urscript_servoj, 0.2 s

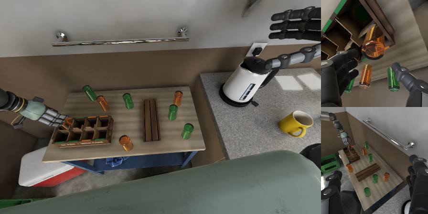R joints 70 135 -50 136 -16 52 -171, 352 -325 545, 57 69 -44, 79 -61 7, 126, tips 0 -75 145, 23 74 147, 0 74 147, -23 74 147. L joints 96 72 -111 90 -59 15 -29, 536 430 142, 17 -30 -94, 76 64 -7, 66, tips 0 43 145, 23 -40 147, 0 -41 147, -23 -40 147. Torso joints 754. Base. Camera 121 -12 708, 55 -10 -83, -19 -98 0
servoj([1.2265, 2.3508, -0.8650, 2.3702, -0.2721, 0.8993, -2.9836]) # right
rq_move(0) # right
set_thumb([0.000, -0.075, 0.145]) # right
set_index([0.023, 0.074, 0.147]) # right
set_middle([0.000, 0.074, 0.147]) # right
set_ring([-0.023, 0.074, 0.147]) # right
servoj([1.6731, 1.2532, -1.9425, 1.5714, -1.0231, 0.2660, -0.5020]) # left
rq_move(121) # left
set_thumb([0.000, 0.043, 0.145]) # left
set_index([0.023, -0.040, 0.147]) # left
set_middle([0.000, -0.041, 0.147]) # left
set_ring([-0.023, -0.040, 0.147]) # left
set_torso([0.754])
set_base([0.000, 0.000, 0.0000])

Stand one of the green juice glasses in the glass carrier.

servoj([1.2242, 2.3484, -0.8636, 2.3691, -0.2727, 0.8978, -2.9837]) # right
servoj([1.6761, 1.1515, -1.9000, 1.4986, -1.0402, 0.2595, -0.3992]) # left
rq_move(124) # left
set_thumb([0.000, 0.042, 0.145]) # left
set_middle([0.000, -0.040, 0.147]) # left
set_base([0.000, 0.000, -0.0002])
